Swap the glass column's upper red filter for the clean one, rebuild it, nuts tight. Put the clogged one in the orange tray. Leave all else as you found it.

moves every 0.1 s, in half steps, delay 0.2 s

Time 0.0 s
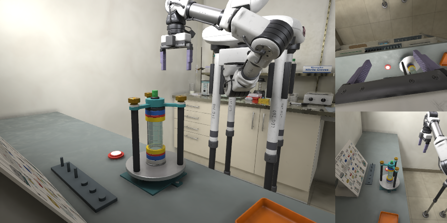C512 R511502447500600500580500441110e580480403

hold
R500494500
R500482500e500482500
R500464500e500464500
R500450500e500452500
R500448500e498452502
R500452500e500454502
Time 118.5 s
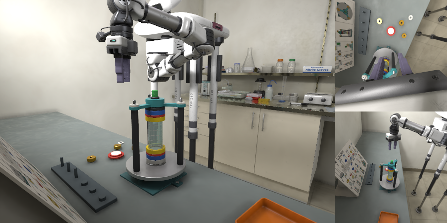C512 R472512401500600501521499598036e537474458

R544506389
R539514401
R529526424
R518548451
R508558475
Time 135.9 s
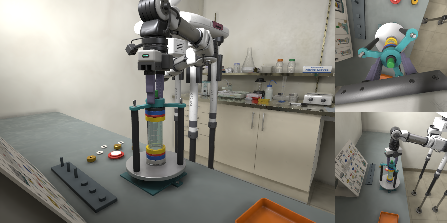C512 R496524383500600500532500595048e543483459

R500500500502502500492
hold
R500500500500500500500
hold
hold
R500488500
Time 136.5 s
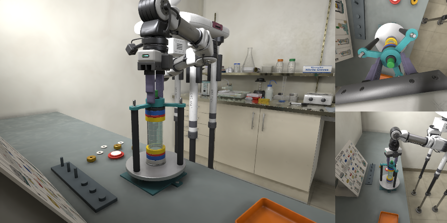C512 R496524383500600500533500594048e543483459

R500474500
R500464500
R498458502
R496448502
R490442503
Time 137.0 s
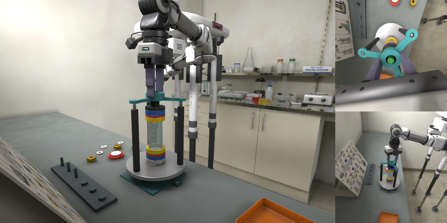C512 R496518383500600500533500594048e541480459

R463452513
R432472524
R401488534
R384498540
R376500543
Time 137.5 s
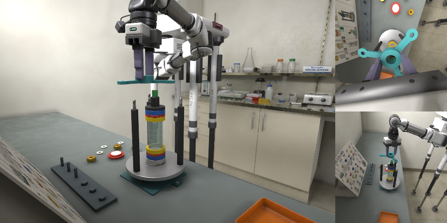C512 R484508387500600500533500594048e535475457

R376500543
R376502543
R376506543
R376514541
R378522542
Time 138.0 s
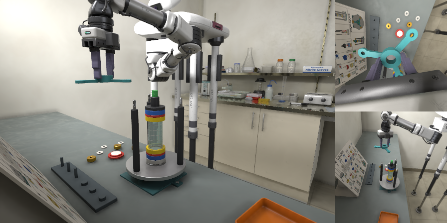C512 R451509398500600500533500595048e521473450

R382536540
R386548538
R397564535
R405578532
R419592527
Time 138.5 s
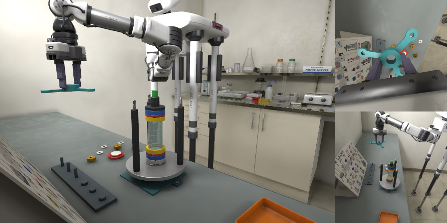C512 R421520408501600500533500595048e502476444

R430602524
R446614519
R457622514
R471626510
R479624506
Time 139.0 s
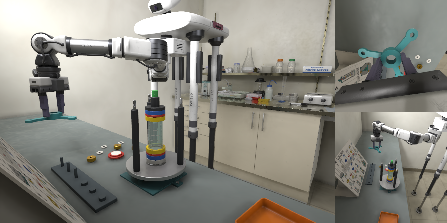C512 R404548414500600500533500594048e490489440

R490610503
R496590502
R500564500
R500540500502500500500
R500516500
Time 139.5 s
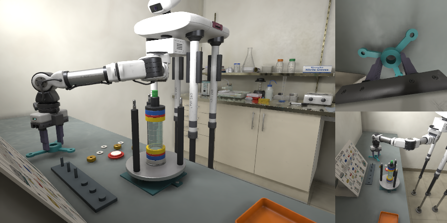C512 R401574415500600500533500594048e487502439

hold
hold
R500502500
R500502500500500500516
hold
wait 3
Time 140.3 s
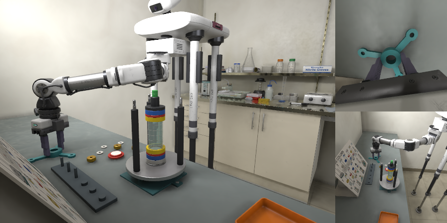C512 R401576415500600500533500594052e487503439

hold
hold
R500482500
R500458500500498500476
R504426500
R506400499500498500500
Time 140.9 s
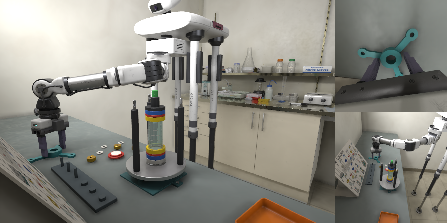C512 R401574415500600500533500594064e487501439

R514384495500498500500e518446506
R523378492500496500500e518448506
R535378489
R545382486
R560394481502496500500
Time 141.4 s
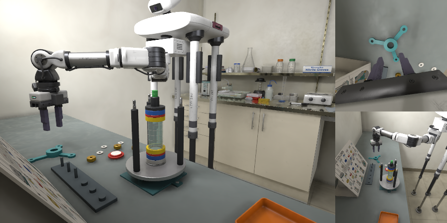C512 R404547414500600500530501595040e492487440

R570404476
R585416469500496498500
R595428466
R605444465500496498500
R612456462
